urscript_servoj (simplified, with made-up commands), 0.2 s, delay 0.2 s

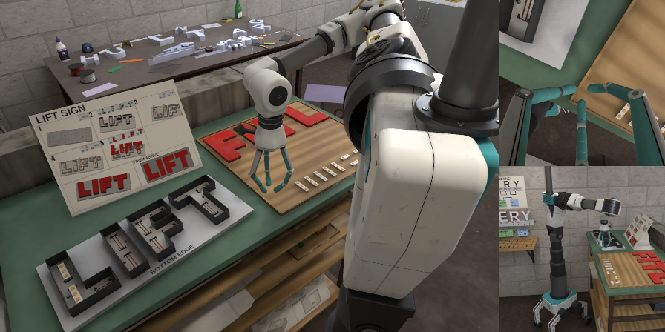R joints 52 96 -73 135 -103 73 -11, 253 -343 933, 0 0 -100, -61 -80 0, 22, tips 0 -17 200, 15 9 199, -15 9 200. Torso joints 435. Base. Camera 98 352 1549, 23 -76 -60, -96 -27 -3
servoj([0.9119, 1.6729, -1.2673, 2.3559, -1.7914, 1.2733, -0.1920])
rq_move(223)
set_thumb([0.000, -0.017, 0.200])
set_index([0.015, 0.009, 0.199])
set_middle([-0.015, 0.009, 0.200])
set_torso([0.435])
set_base([0.000, 0.000, 0.0000])

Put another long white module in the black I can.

servoj([0.8699, 2.0119, -1.4488, 2.3366, -1.7441, 0.9909, -0.5048])
set_thumb([0.000, -0.017, 0.199])
set_index([0.015, 0.008, 0.200])
set_middle([-0.015, 0.009, 0.199])
set_base([0.000, 0.000, -0.0001])
